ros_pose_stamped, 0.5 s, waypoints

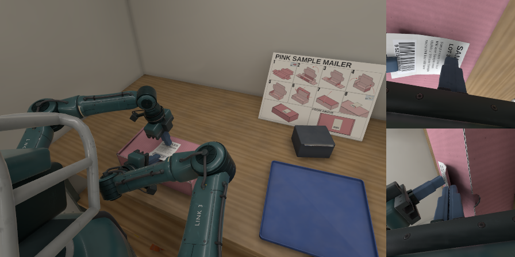R 441 105 100, 93 -1 -37, -37 0 -93, 0. L 529 111 99, 13 -15 -98, 99 1 13, 0. Base. Camera 22 -297 695, 66 38 -64, 45 -89 -6
right_pose: {position: {x: 0.4410, y: 0.1053, z: 0.1002}, orientation: {x: -0.583, y: 0.590, z: -0.399, w: 0.392}}
right_gripper: {position: 0.0003}
left_pose: {position: {x: 0.5293, y: 0.1111, z: 0.0988}, orientation: {x: 0.704, y: 0.704, z: -0.006, w: 0.098}}
left_gripper: {position: 0.0000}
base: {forward: 0.0000, left: 0.0000, turn_left: 0.000}

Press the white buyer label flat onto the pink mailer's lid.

right_gripper: {position: 0.0002}
left_pose: {position: {x: 0.5300, y: 0.1117, z: 0.0866}, orientation: {x: 0.703, y: 0.704, z: -0.006, w: 0.098}}
